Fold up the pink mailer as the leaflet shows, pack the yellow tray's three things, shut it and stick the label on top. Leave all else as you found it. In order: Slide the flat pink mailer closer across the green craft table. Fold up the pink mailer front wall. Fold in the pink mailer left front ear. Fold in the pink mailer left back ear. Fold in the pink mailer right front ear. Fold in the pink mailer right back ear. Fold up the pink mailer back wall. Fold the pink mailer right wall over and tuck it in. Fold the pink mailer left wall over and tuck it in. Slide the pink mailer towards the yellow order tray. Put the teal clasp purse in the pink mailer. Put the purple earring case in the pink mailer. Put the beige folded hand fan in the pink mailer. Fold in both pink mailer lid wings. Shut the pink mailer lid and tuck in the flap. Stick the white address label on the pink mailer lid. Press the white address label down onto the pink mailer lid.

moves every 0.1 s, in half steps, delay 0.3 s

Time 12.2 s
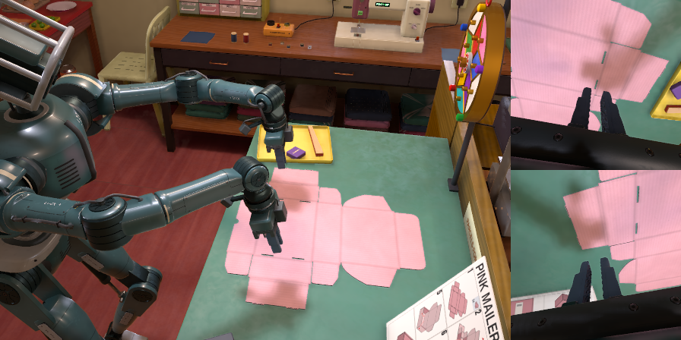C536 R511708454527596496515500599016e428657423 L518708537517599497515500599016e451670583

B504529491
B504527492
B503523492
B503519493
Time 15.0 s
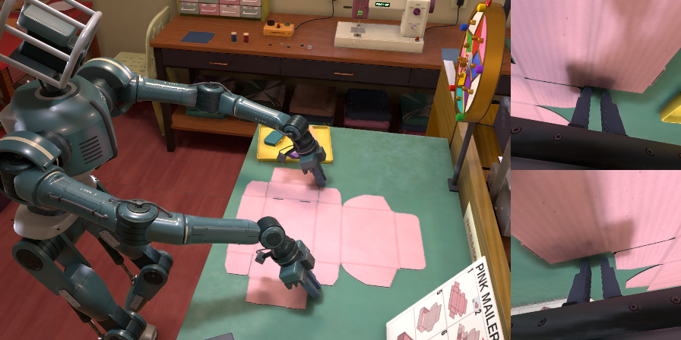C536 R534745449554583489520500598016e433680445 L552743559543590492520500598015e462686596

R418514500505500518500 L428510494502500510500
R416516501505500518500 L428510494502500510500
R416516501502500516500 L426510494502502510500
R416516501503500518500 L426512494502502510500
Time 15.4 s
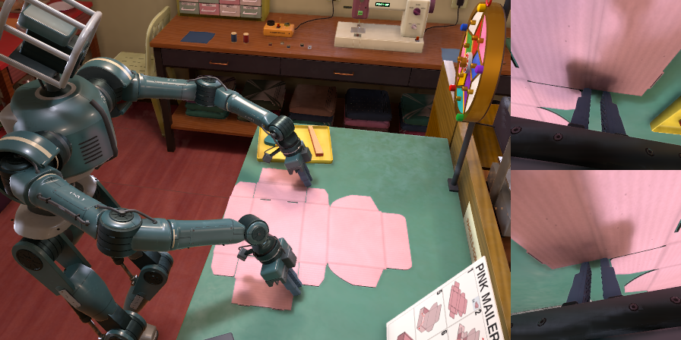C536 R521745451550586490519500598016e427676433 L539743558542591492519500598015e459687609

R416516501503500518500 L428512494500500510500
R418518500503500518500 L428512494500500510500
R428518500502500516500 L436512494502502510500
R442518500502500514500 L450512494
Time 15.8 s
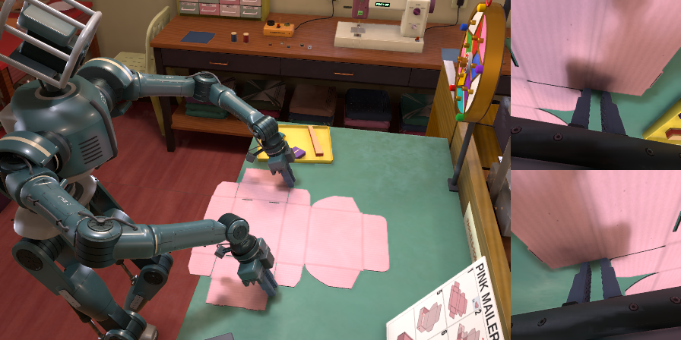C536 R505745451542590492520500598016e419673423 L526743558538592493519500598015e456687617

R462518501 L470512495
R478518503500498510500
hold
hold
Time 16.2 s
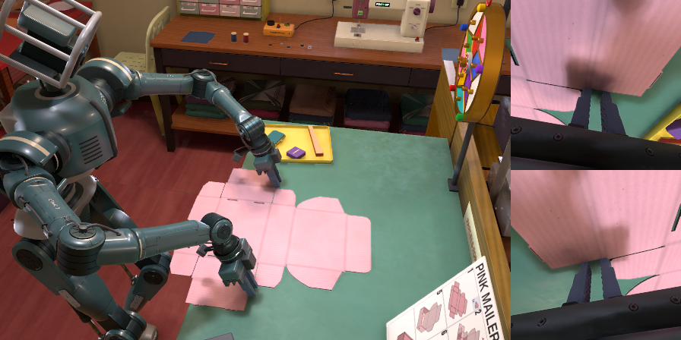C536 R494745450537593493520499598016e412672417 L515743557537593493519499598015e454687622

R480514503
R474510503 L490508496
R480490501e496486494 L494490496
R490470504500500506540e500478500 L492470496e502492500
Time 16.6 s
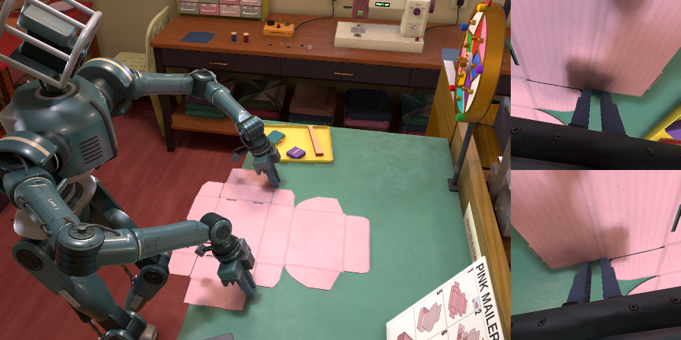C536 R494745450536593494520499598016e412671417 L515743557536593493519500598015e454687623

R499470530500500506540e516482514 L463468483498500500500
R496490558500500508540e529490525 L423488470498500498500
R496500572502500508540 L407500463498500494500
R494504574502500508540 L405504463500500494484
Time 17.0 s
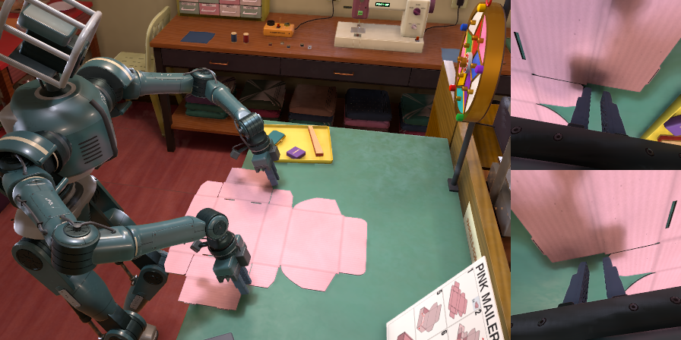C536 R490741451534594494520500598026e411669416 L513739556534594493520500598016e454686623

R496502576502500506540 L403502463500500494500
R496504574500500506540 L403502461498500496500
R494502574500500508535 L405500461498500496500
R494502574502500508500 L405502463500500494500
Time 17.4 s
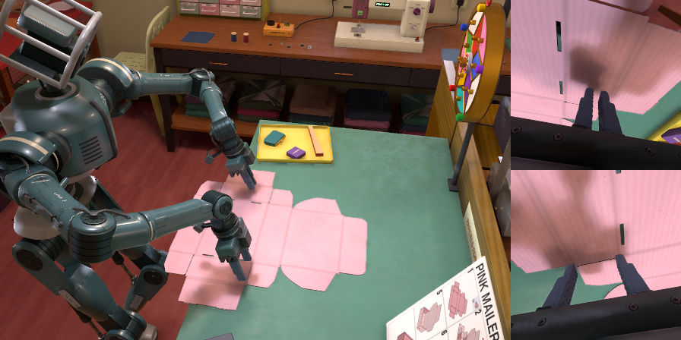C536 R489741467528596495520500598062e418668422 L493739549538592493520500598005e452688625

R496502574502498508500 L403502461500500494500
R496506568502498506500 L405500461498500496500
R497516542500500504500 L407500461498500496500
R498528514 L405502461498500494500e522506423
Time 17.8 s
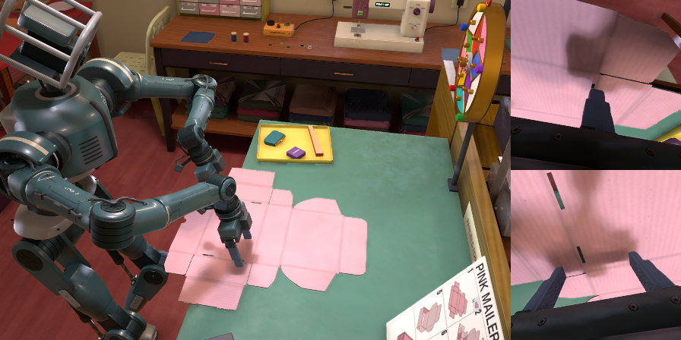C536 R488741483523597495519500598098e425668431 L472739540542590492520500598000e454691620

R500532500 L403502461498500494500e529480407
R500532498 L413500465500498494500e527470399
R500534498 L449502480e514480430
R500534498500500502500 L484504492
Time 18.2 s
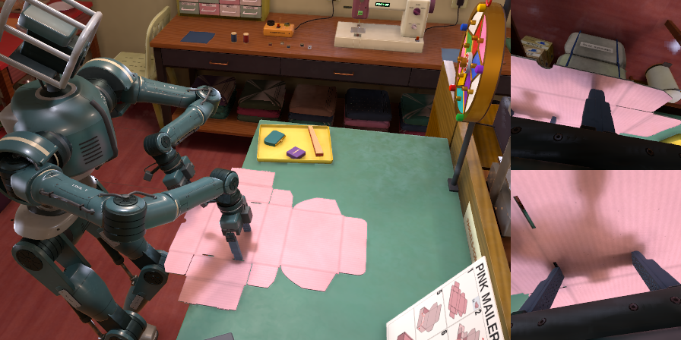C536 R488745491521598496519500598102e430670438 L451739532546588491520500598000e457695607

L502504500
hold
hold
hold
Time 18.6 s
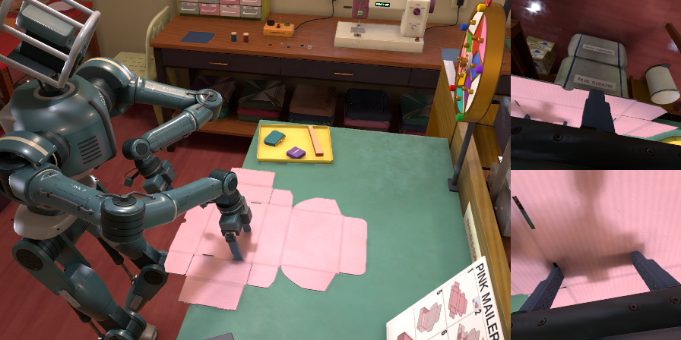C536 R488745491521598496519500598102e430671438 L441739528549587491519500598000e461691592

L506502500
L508504500
hold
L506502500
hold
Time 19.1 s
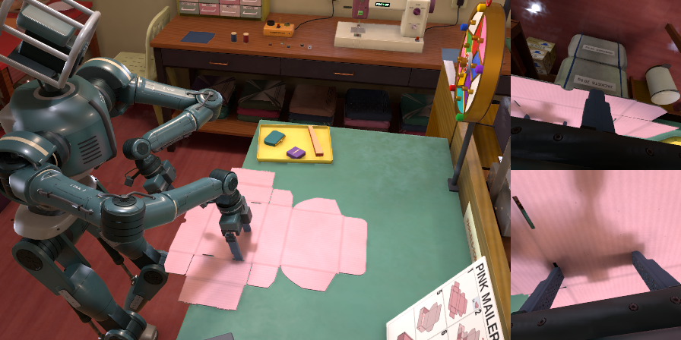C536 R488745491521598496519500598102e430671437 L442739528548587491519500598000e461691593

hold
L500536502e502494496
L502568504500502500500e504486494
L524568499498502496500e506480498
L546544493498500492500
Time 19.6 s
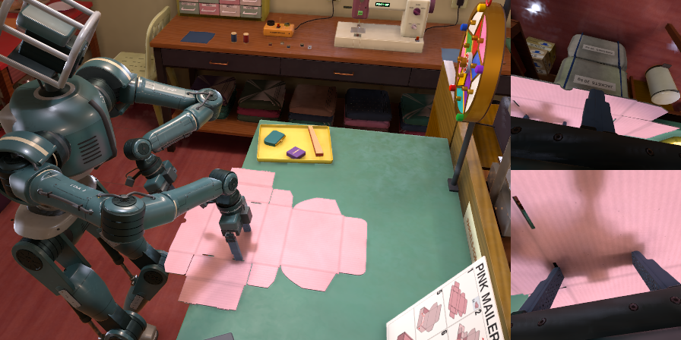C536 R488745491521598496519500598102e430671437 L442740528548587491519500598000e461691593

L540492493500500494500
L522442497
L522422495
L534428493500500502500
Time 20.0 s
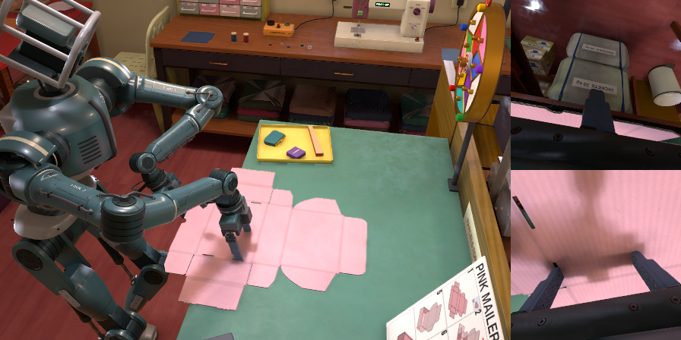C536 R488745491521598496519500598102e430671437 L446752528551585490519500598000e461688592

L546438491500500504500
L554452490500500504500
L562468488
L568482488
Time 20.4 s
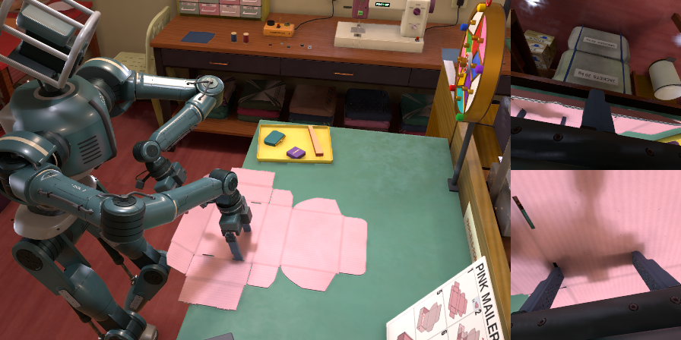C536 R488745491521598496519500598102e430671438 L451738527551585490520500598000e463679595

L572500488
L570516486
L560532488502500500500
L550540491
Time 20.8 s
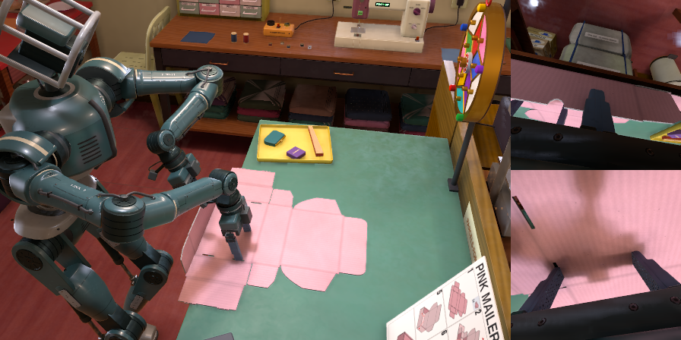C536 R488745491521598496519500598102e430671438 L462731525549586490520500598000e463673599

L532534495
L516520498500500502500
L488494504500498508500
L454470511502498512500
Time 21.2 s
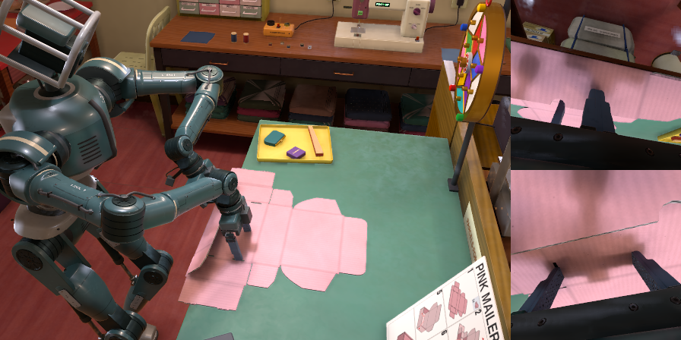C536 R488745491521598496519500598102e430671438 L473735522549586490520500598000e463675600

L422474516502500514500
L412492517502500514500
L444504512502500510500
L480504505
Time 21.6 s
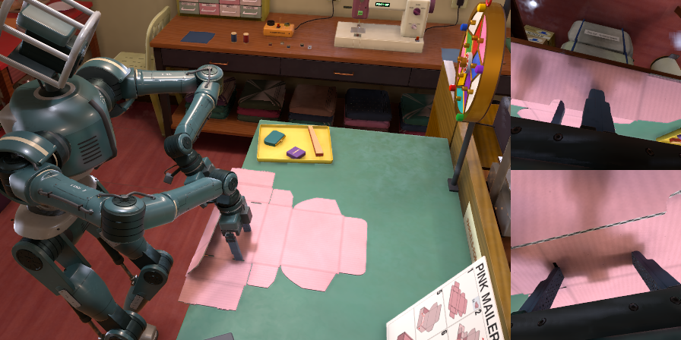C536 R488745491521598496519500598102e430671437 L469732523546588491519500598000e463673600

hold
hold
hold
hold
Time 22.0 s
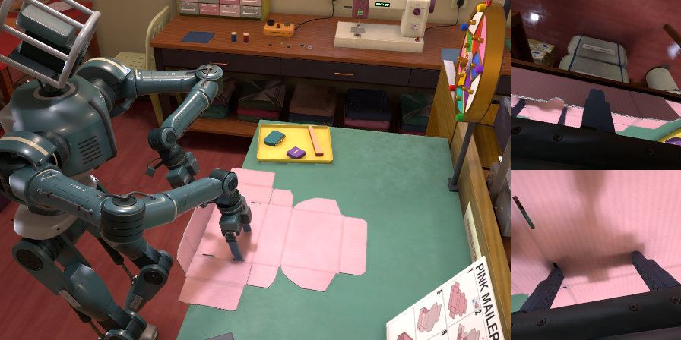C536 R488745491521598496519500598102e430671438 L457731526541591492519500598000e463673599

L485512530502500504500
L468522563502500508500
L474524583500500510500
L491524586502500512500
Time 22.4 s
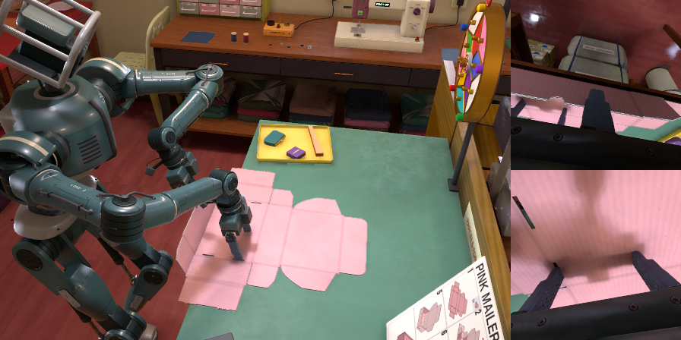C536 R488745491521598496519500598102e430671438 L457731526540591492519500598000e463673599

L511520586502500512500
L530520579502500510500
L558524554502500510500
L577526526502500510500
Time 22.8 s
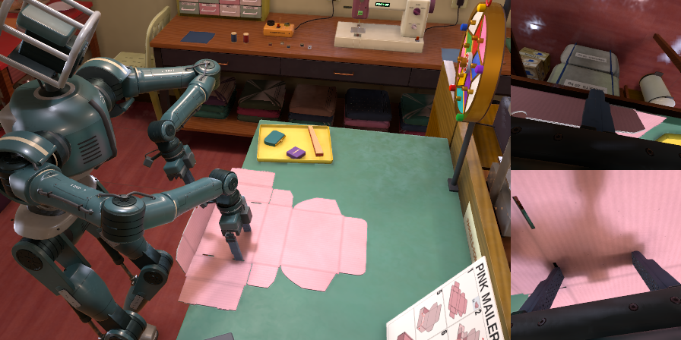C536 R488745491521598496519500598102e430671437 L451735542535594493520500598000e459675615

L582518510
L576506500502500502500
L569490480
L563478460
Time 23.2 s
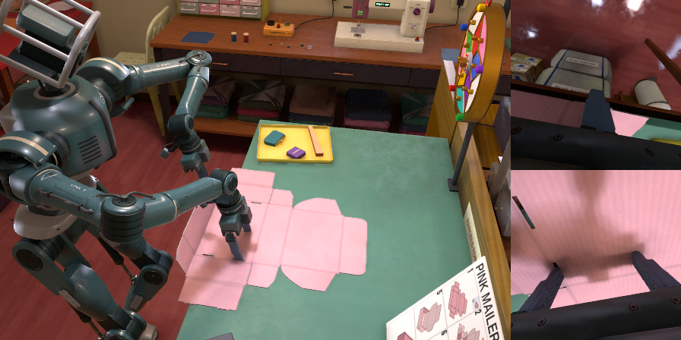C536 R488745491521598496519500598102e430671437 L462740554528596494520501598000e451675631

L548478439
L530484425
L508494424
L490502430
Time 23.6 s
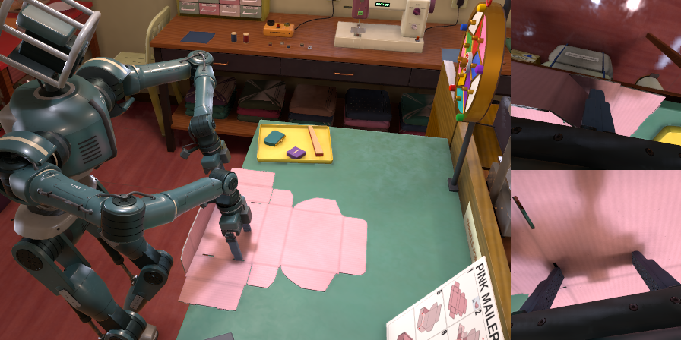C536 R488745491521598496519500598102e430671437 L476738551527596495520500598000e454674627

L472510441
L463516451
L461520469
L467518483
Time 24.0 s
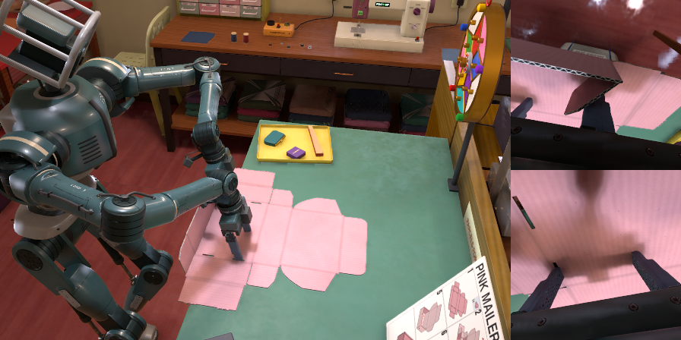C536 R488745491521598496519500598102e430671438 L478736535527596495520500598000e460673612

L480512493
L498506498
L528494513500500500500
L557482532
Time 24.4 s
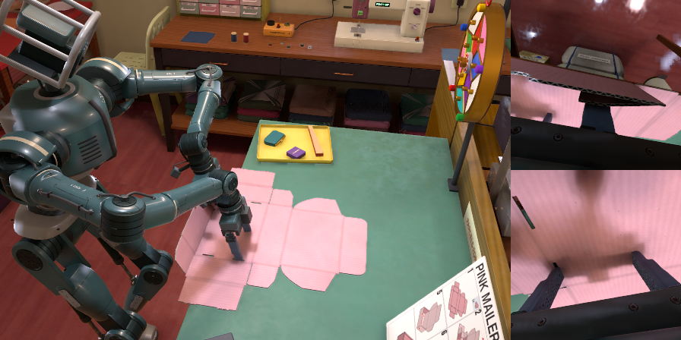C536 R488745491521598496519500598102e430671438 L470739528527596495520500598000e462676604

L560482552
L542492567
L518504577
L500512578e468494573
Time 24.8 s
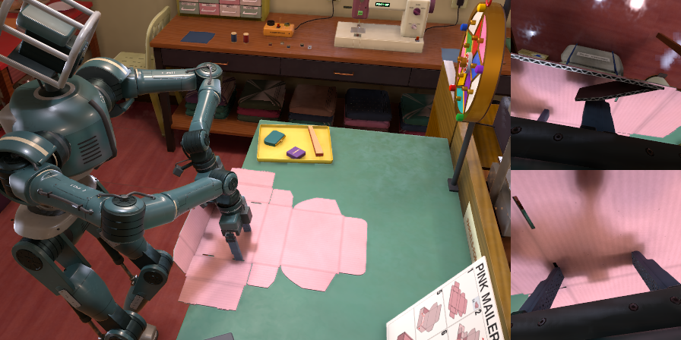C536 R488745491521598496519500598102e430671438 L474737531528596495520500598000e461674608

L496512552
hold
hold
hold
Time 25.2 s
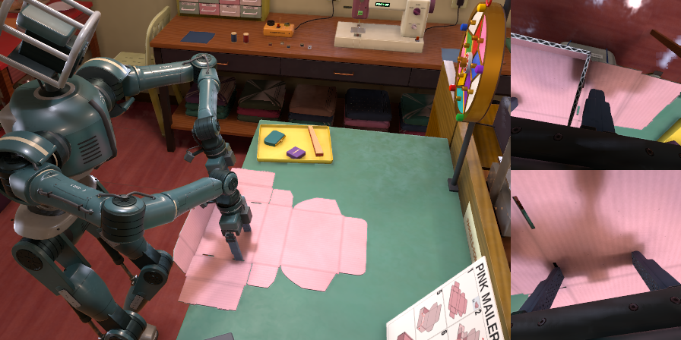C536 R488745491521598496519500598102e430671437 L478737548528596494519500598000e454673625

hold
hold
L543500517500500510500
L583496530501500518540
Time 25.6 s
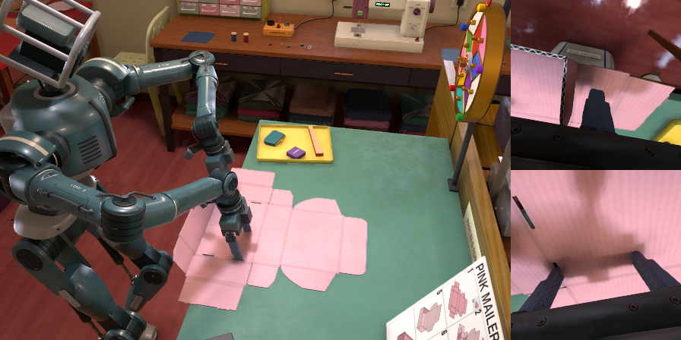C536 R488745491521598496519500598102e430671438 L478737549528596494520500598000e454673625

L602496515499500520540
L604500491499502520540
L605502479499502520540
L603506479499500518534
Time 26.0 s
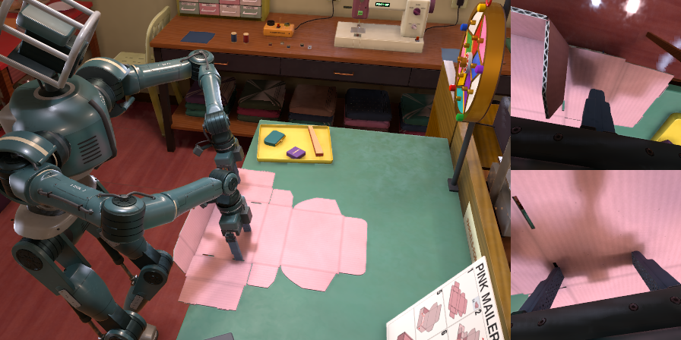C536 R488745491521598496519500598102e430671437 L489736553520598494519502598003e455672624

L591516481500500516500
L582526484500500514500
L562530486500500512500
L532528491
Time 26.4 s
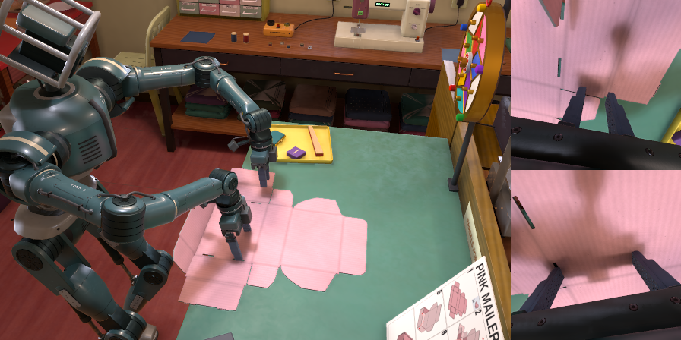C536 R488745491521598496519500598102e430671438 L510736549505600493520506598039e461674608

L510526496
L504526500
L504522500
hold
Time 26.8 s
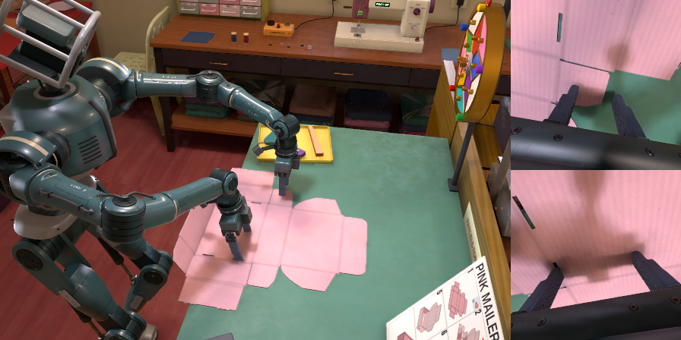C536 R488745491521598496519500598102e430671438 L520741546498600492519508598050e463677597

hold
L502508488
L499506480
L499504476
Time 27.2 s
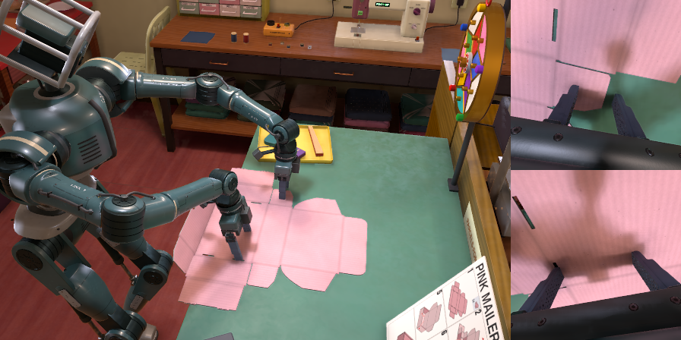C536 R488745491521598496519500598102e430671438 L520744547499600493519507598050e463679596

L499502480
L502494488
L502484490
L500472486
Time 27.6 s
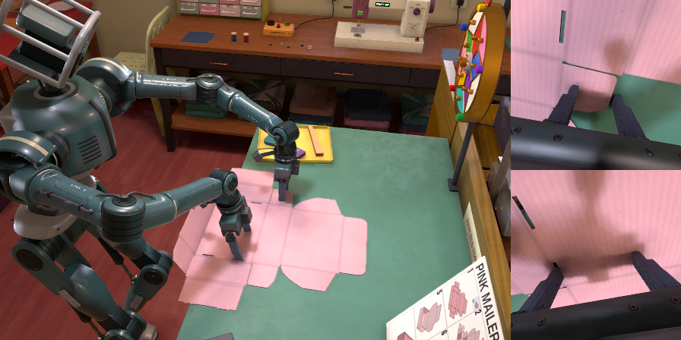C536 R488745491521598496519500598102e430671438 L519744544499600493519507598050e463679594

L499462480
L497458472
L495456462
L493460452492502502500
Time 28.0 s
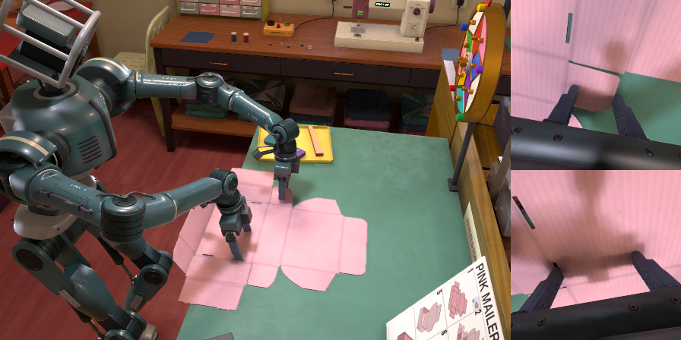C536 R488745491521598496519500598102e430671437 L519739543499600494519506598051e463676594

L492468442486502502500
L490482432480500505500
L488498424476500507500
L488520420474502507500
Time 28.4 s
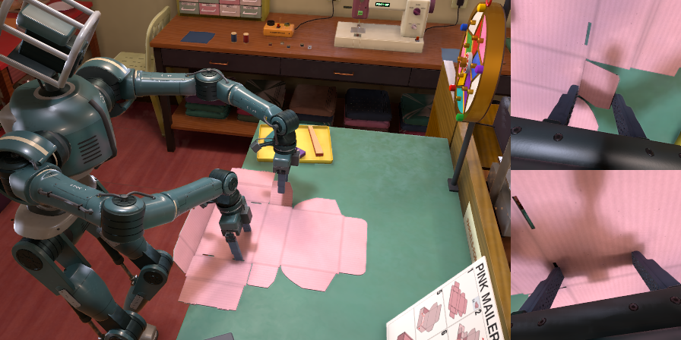C536 R488745491521598496519500598102e430671437 L518730538499600492519508598051e464672591

L490540424474502507500
L492560438478500505500
L497570454484500504500
L497556462
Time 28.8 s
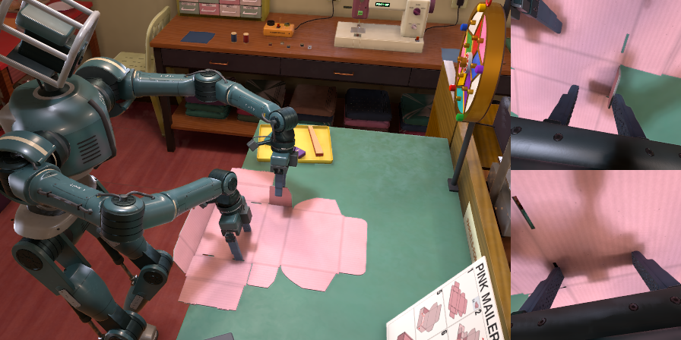C536 R488745491522598496519500598102e430671438 L515724523496597478519522596050e464672586

L499544474
L502534488
L504514498
L506484512506500498500
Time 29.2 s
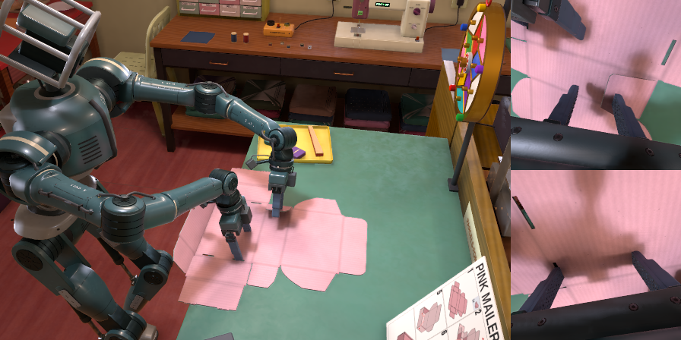C536 R488745491521598496519500598102e430671437 L513735512493594467518534592050e463680581

L511458530516500498500
L513454550524500495500
L516466558528498495500
L513484540520500497500
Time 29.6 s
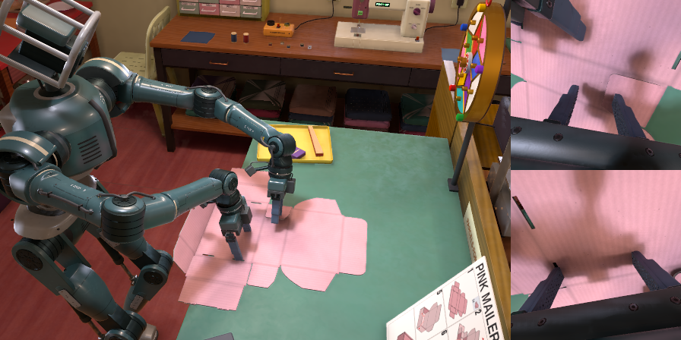C536 R488745491521598496519500598102e430671438 L513737511494595468519532593050e463680580

hold
L502504500
hold
hold
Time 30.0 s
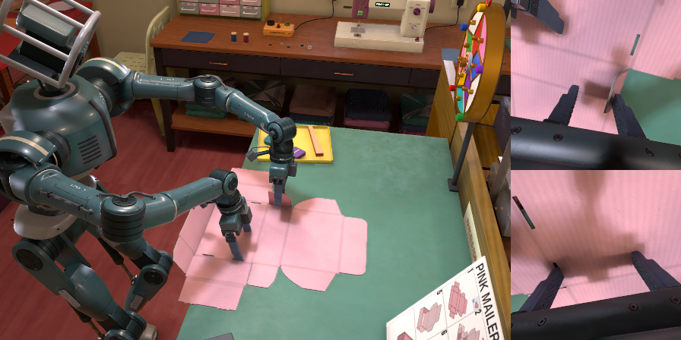C536 R488745491521598496519500598102e430671437 L515729521497599484519516597050e463673582

hold
hold
L504506498
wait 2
L504506500
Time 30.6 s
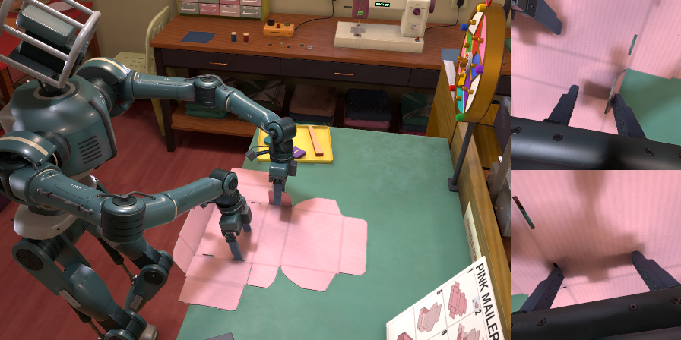C536 R488745491521598496519500598102e430671438 L515729522497599485520515597050e463673582

hold
hold
L500488508500484504500
L496472514500468506500
L493464518500462506500
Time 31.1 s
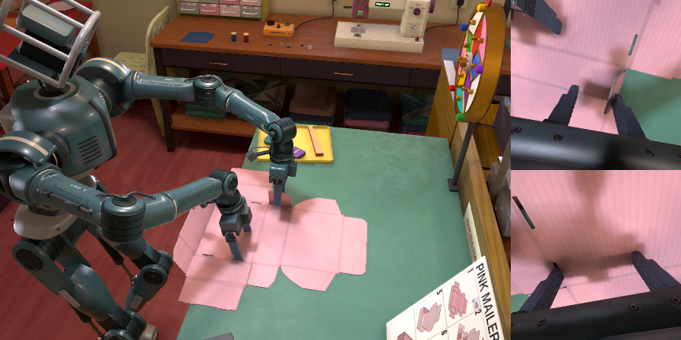C536 R488745491521598496519500598102e430671438 L515729521497599485520515597050e463673582

L484470516500462508500
L476478511500462508500
Re504514502 L468488505500462508500e499484538
L462498499500462508500
